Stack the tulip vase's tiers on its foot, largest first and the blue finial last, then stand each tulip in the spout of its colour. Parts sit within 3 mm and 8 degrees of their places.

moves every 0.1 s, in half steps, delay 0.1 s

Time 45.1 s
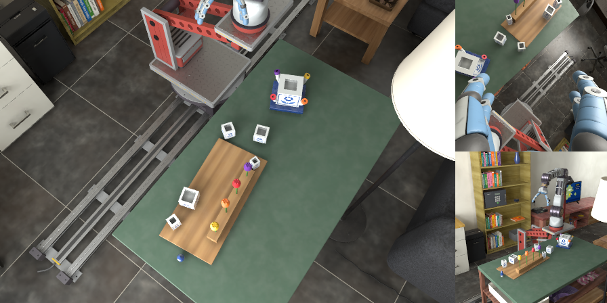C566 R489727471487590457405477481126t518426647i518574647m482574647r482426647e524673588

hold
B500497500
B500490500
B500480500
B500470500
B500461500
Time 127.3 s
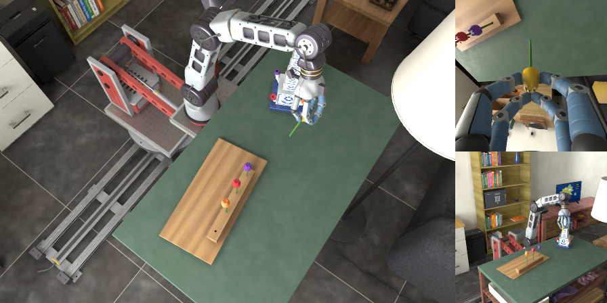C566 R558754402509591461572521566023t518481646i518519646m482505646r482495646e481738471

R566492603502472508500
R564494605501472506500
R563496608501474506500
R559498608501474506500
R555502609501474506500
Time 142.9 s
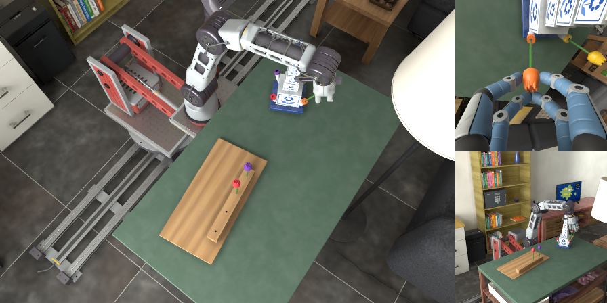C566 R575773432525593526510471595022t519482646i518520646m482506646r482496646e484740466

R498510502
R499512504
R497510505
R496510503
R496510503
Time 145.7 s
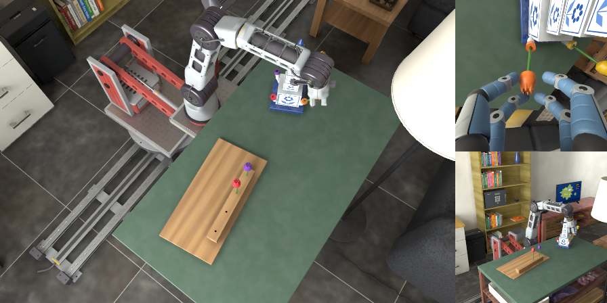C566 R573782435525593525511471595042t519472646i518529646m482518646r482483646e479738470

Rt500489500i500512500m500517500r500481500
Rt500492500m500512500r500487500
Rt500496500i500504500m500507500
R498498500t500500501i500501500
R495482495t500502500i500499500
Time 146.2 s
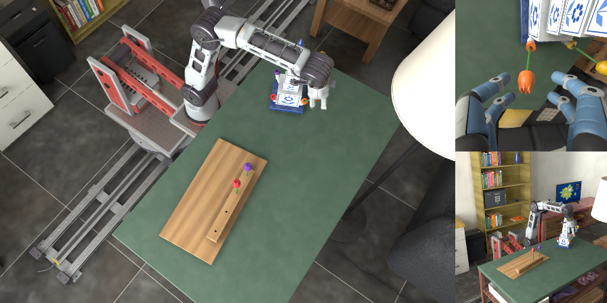C566 R573782435525593525511471595063t519461646i518540646m482536647r482465647e480738470

R490464490i500498500r500499500
R485450485500502498500i500497500
R475440477500508498500
R455442458497520496500
R435452440493532495500t500502500i500499500m500498500r500502500
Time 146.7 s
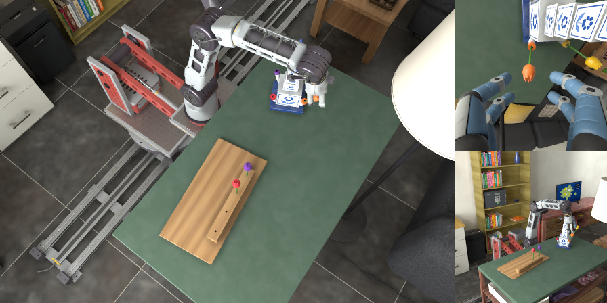C566 R568770430527593524515472595059t519463646i518537646m482536647r482464647e479738469

R420466428491542494500t500505500i500495500m500495500r500505500
R413482424489548494500
R411494424485550497500t500501500i500499500m500499500r500501500
R415502425484550499500t500504499i500494499m500493499r500507499
R418508427484552501500t500501500i500499500m500499500r500501500
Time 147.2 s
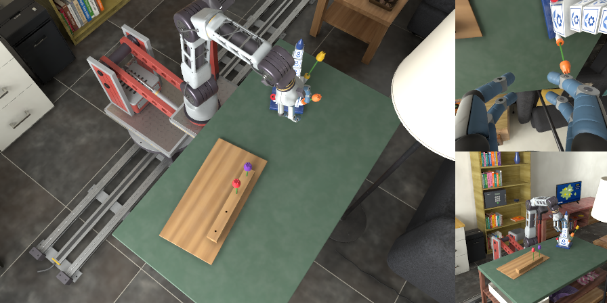C566 R546764409537593500551479583051t519467646i518534646m482533647r482468647e466736476

R418510429484552503500t500503500i500496500m500496500r500504500
R418514429485552507500t500499500i500500501m500502500r500498500
R416518427487552509500t500499500m500502500r500498500
R414524428488550511500i500501500
R416530429488548511500
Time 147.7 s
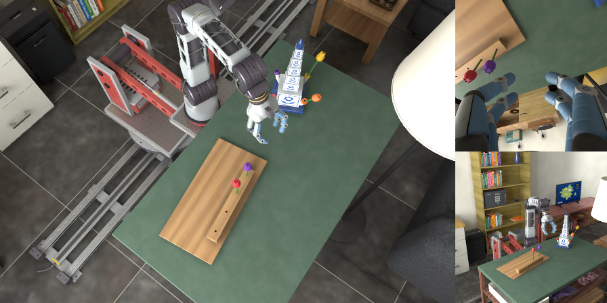C566 R524768389527592473585491552047t519469646i518531647m482531646r482469646e460736483

R428538437492542510500
R444544446494534509500
R470544461496522509500
R489536476499512506500
R498520488498506502500
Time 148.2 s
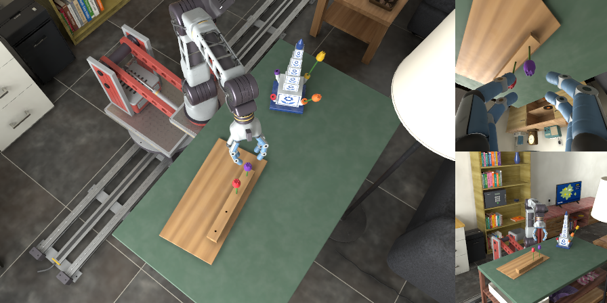C566 R509778374509592462597500524047t519468646i518532647m482531646r482469646e461736481

hold
hold
hold
R501516494
R502532487502500500500t500501500i500498500m500499500r500501500
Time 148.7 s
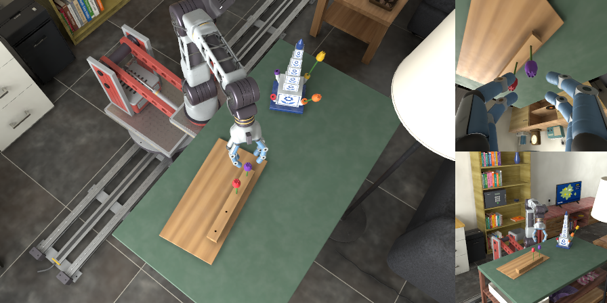C566 R508780373508592461598500522047t519468646i518532647m482531646r482469646e461736481

R502542481502502498500t500504500i500495500m500495500r500505500
R504546481
R503538485t500504500i500495500m500495500r500505500
R502526489t500504500i500495500m500495500r500505500
R501512494t500504500i500495500m500496500r500505500
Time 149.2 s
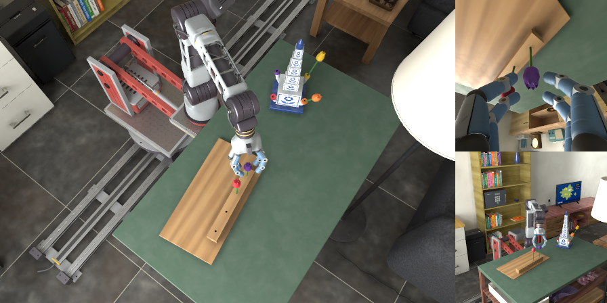C566 R509791369509592461598499521036t519474646i518525647m482526646r482475646e463736477

Rt500504500i500495500m500496500r500505500
R500500500t500504500i500495500m500496500r500505500
Rt500504500i500495500m500496500r500505500
Rt500504500i500495500m500496500r500505500
Rt500499500i500500499m500496500r500505500
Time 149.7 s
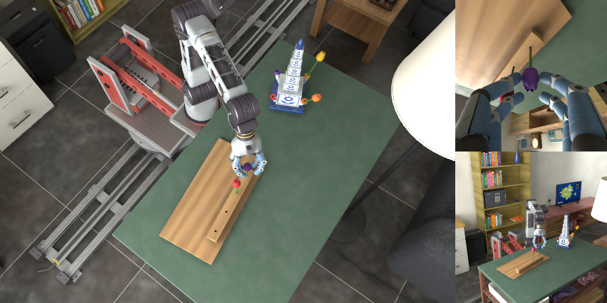C566 R509792368509592461598499521026t519478646i518520647m482520646r482481646e463736477

Ri500500499m500496500r500505500
Rm500496500r500505500
Rm500496500r500505500
Ri500501500m500496500r500505500
Rm500496500r500505500
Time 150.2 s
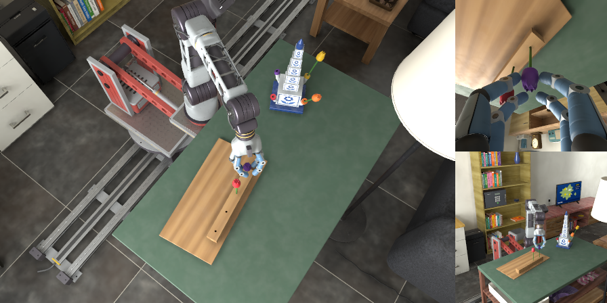C566 R509792368509592461598499521028t519477646i518520646m482515646r482488647e463736477

Rm500496500r500505500
Rm500496500r500505500
Rm500495500r500504500
Rm500495500
Rm500495500
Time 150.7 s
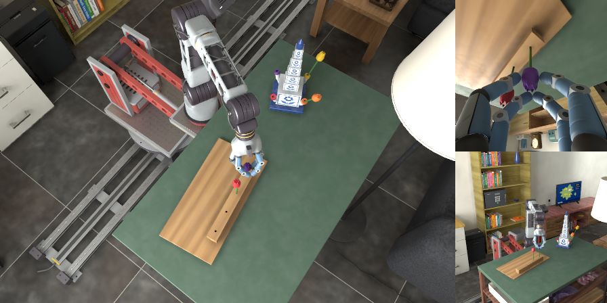C566 R509792368509592461598499521028t519477646i518521646m482508647r482494647e463736477

Rt500502499i500496499m500496498r500505498
Rt500508498i500488497m500489495r500513494
Rt500502500i500498500m500497499r500502499
Rt500502499i500497499m500493497r500506497
Rt500508497i500489496m500486493r500513493
Rt500513495i500481492m500479489r500521488
Ri500482493r500520489
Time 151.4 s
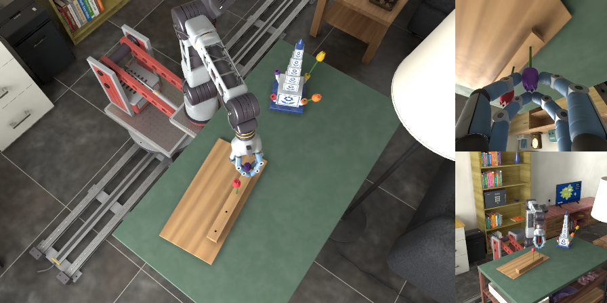C566 R509792368509592461598499521024t519479645i518518646m482506646r482496646e463736477

Rt500512496
hold
R500496500
R500482500
R500464500
R500450500500498500500
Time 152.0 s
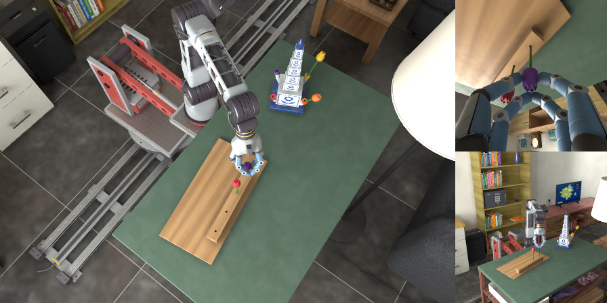C566 R509789368509592461598499521023t519479646i518518645m482506646r482496646e463736477

R503444505500494500500
R514442528498484502500
R528444556499472504500
R541450581497460507500
R548458596497452507500
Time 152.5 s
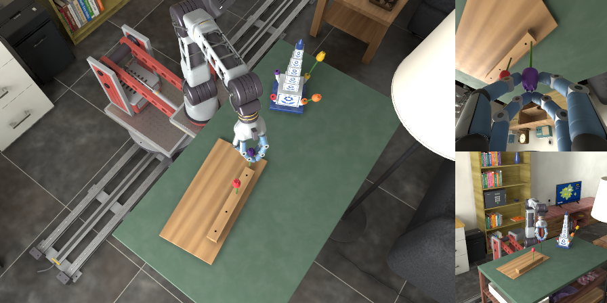C566 R513774377513592462593502536023t519479646i518518645m482506646r482496646e462736480

R545464603497446507500
R538472605497444507500
R531476602495446507500
R524480599495446507500
R520482598495444505500
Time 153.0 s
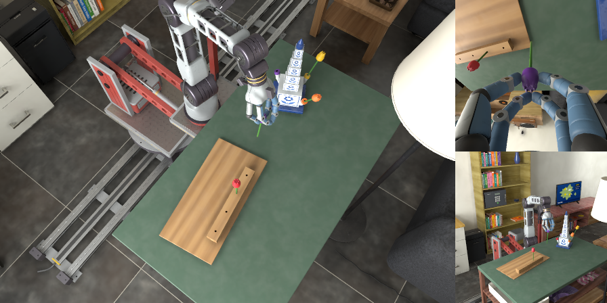C566 R524766405524591467564511576023t519479646i518518645m482506646r482496646e452736493

R518482596495444505500
R515482595495446505500
R513486595495446505500
R511486596493444504500
R509486596493444504500
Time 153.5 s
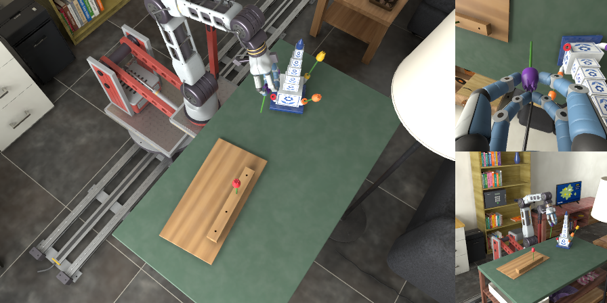C566 R528761432534591477517519597023t519479646i518518645m482506646r482496646e439739500

R509486596493446504500
R509488596494446501500
R510490598494444501500
R510492602492444502500
R511496606492446502500
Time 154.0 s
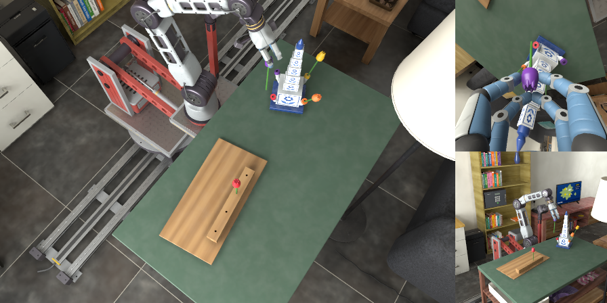C566 R530758458541590489466526590023t519479646i518518645m482506646r482496646e427742497

R510502610492446500500
R509514613492446500500
R508526609494450499500
R510544588496458499500
R510556559496466499500
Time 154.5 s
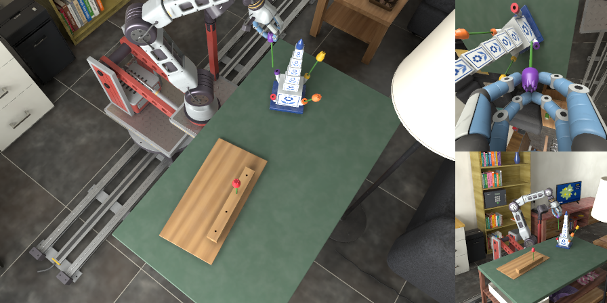C566 R532763490543590503426534559023t519479646i518518645m482506646r482496646e420744477

R511552526498480498500
R509538504500490500500
R505520495
R502506498
hold
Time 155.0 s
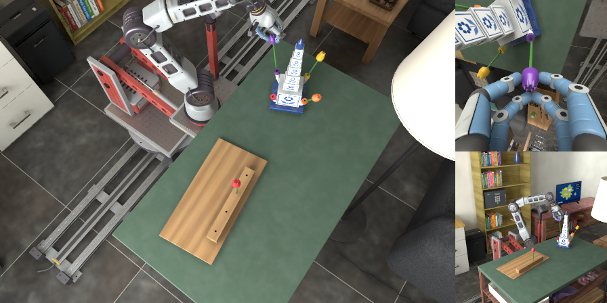C566 R534772493543590506421534550023t519479646i518518645m482506646r482496646e419744477

hold
R500500500500500498500
R500504498
R497508495499498496500
R497508495499498496500
R499508494499500496500
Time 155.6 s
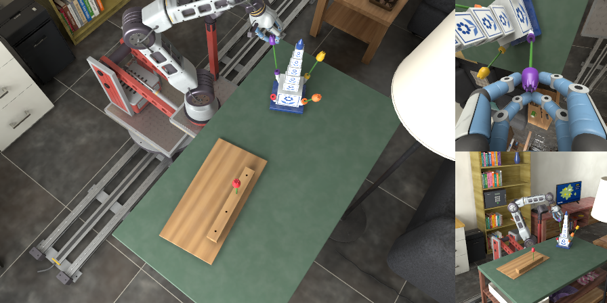C566 R534773492545589506421536550023t519479646i518518645m482506646r482496646e416745477

R501512496
R501512496
R504510497
R502510498
R502510498
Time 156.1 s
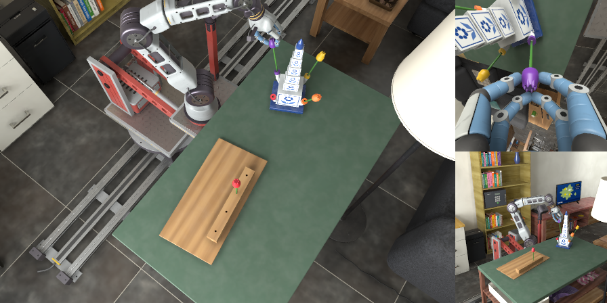C566 R534775491546588506422538550023t519479646i518518645m482506646r482496646e416746478

R501510496
R503510495
R503510495
R504510497
R502510498
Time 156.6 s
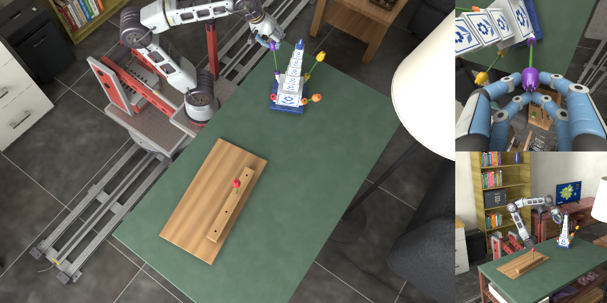C566 R535778490546588506422537550023t519479646i518518645m482506646r482496646e415746479

R502510498
R501510496
R503512495
R503510495
R504510497
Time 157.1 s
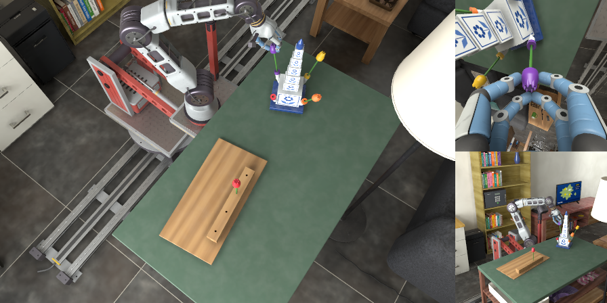C566 R536781489546588506422537550023t519479646i518518645m482506646r482496646e415746479

R502510498
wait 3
Rt500506498i500491497m500490495r500510495
Rt500499500i500499500m500499500r500501500
Ri500501500m500501500r500499500
hold
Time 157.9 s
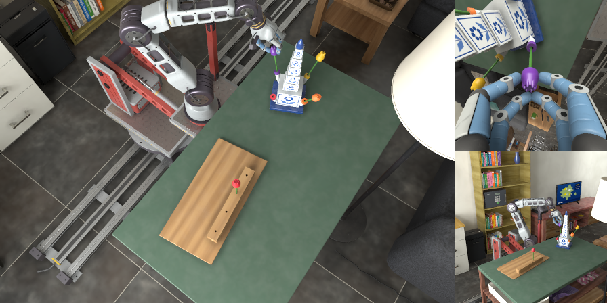C566 R536783489546588506422538550025t519478646i518519646m482507647r482494647e415746480

Rt500500499i500501500m500500499r500500499
Rt500499500i500501500m500501500r500499500
Rt500495500i500505500m500505500r500495500
Rt500491501i500509500m500512500r500488500
Rt500488501i500512500m500518500r500482500
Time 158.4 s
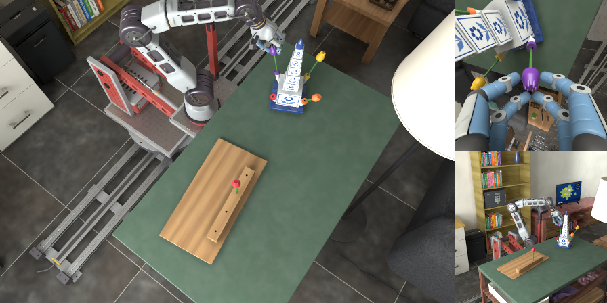C566 R536783489546588506422538550033t519475646i518523646m482511646r482491646e415746480

Rt500488500i500513500m500521500r500478500
Rt500489500i500511500m500518500r500480500
Rt500494500m500512500
R500498500i500503500
R492484500t500501500i500500501
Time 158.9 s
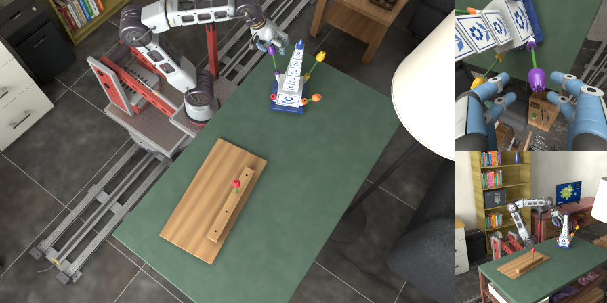C566 R536783489546588506422538550064t519459646i518538646m482536646r482464647e415746480

R481466498t500502500i500498500
R474450493500504500500t500503500i500498500
R472442485502510500500t500503500
R477440456504522501500t500503500
R484444424507534503500t500501500i500499500m500498500r500502500
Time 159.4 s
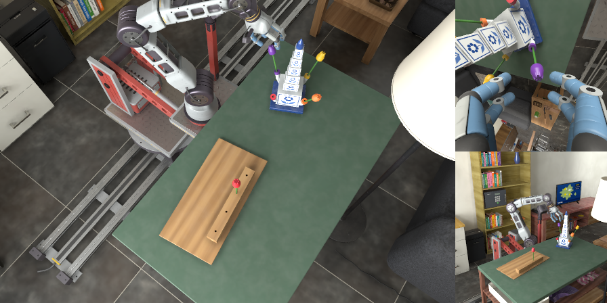C566 R530771486547588504425537554059t519462646i518537646m482536646r482464646e413747481

R494458401509544502500t500504500i500495500m500495500r500505500
R498470388509550502500t500505500
R497484384509554502500
R494494389508556500500t500503499i500495499m500495499r500505499
R495498393508556500500t500501500i500499500m500499500r500501500
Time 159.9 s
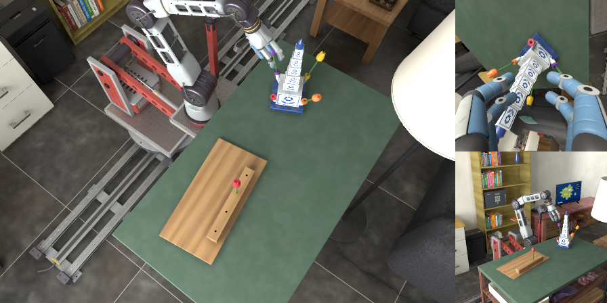C566 R529762458544589492455529584049t519468646i518532646m482532646r482468646e422744499

R495502395508554500500
R494504399508554498500
R492506402507556496500r500499500
R492508402508556498500m500501500
R493508404506554499500
